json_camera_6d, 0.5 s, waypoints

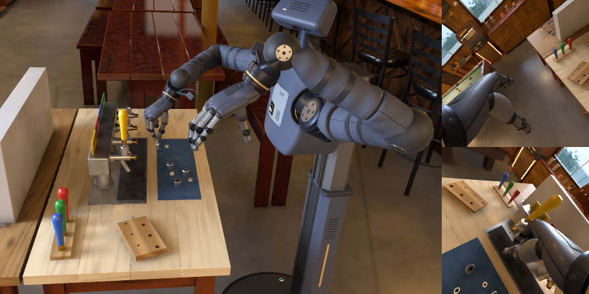R -230 -41 1671, -6 88 47, -81 23 -54, 0, tips 16 38 124, 16 56 126, 7 45 65, -10 42 57, -22 41 52. L 1 -16 975, -6 88 47, 98 -4 21, 96, tips 15 12 123, 21 -106 124, 4 -106 125, -13 -107 122, -28 -104 102. Base. Camera 969, 6 -88 -47
{"right": {"position": [-0.230, -0.041, 1.671], "rotation": [0.589, 0.410, -0.696, -0.806, 0.234, -0.544], "gripper": 0.000, "thumb": [0.016, 0.038, 0.124], "index": [0.016, 0.056, 0.126], "middle": [0.007, 0.045, 0.065], "ring": [-0.010, 0.042, 0.057], "little": [-0.022, 0.041, 0.052]}, "left": {"position": [0.001, -0.016, 0.975], "rotation": [-0.204, -0.470, 0.859, 0.977, -0.042, 0.210], "gripper": 0.096, "thumb": [0.015, 0.012, 0.123], "index": [0.021, -0.106, 0.124], "middle": [0.004, -0.106, 0.125], "ring": [-0.013, -0.107, 0.122], "little": [-0.028, -0.104, 0.102]}, "base": [0.000, 0.000, 0.000]}

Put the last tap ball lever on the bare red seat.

{"right": {"position": [-0.284, -0.117, 1.762], "rotation": [0.582, 0.412, -0.701, -0.811, 0.231, -0.537], "gripper": 0.000, "thumb": [0.016, 0.043, 0.123], "index": [0.017, 0.051, 0.124], "middle": [0.007, 0.044, 0.066], "ring": [-0.010, 0.042, 0.058], "little": [-0.021, 0.041, 0.053]}, "left": {"position": [0.001, -0.016, 0.974], "rotation": [-0.205, -0.469, 0.859, 0.977, -0.042, 0.210], "gripper": 0.096, "thumb": [0.015, 0.012, 0.123], "index": [0.021, -0.106, 0.124], "middle": [0.004, -0.106, 0.125], "ring": [-0.013, -0.107, 0.122], "little": [-0.028, -0.104, 0.102]}, "base": [0.000, 0.000, 0.000]}
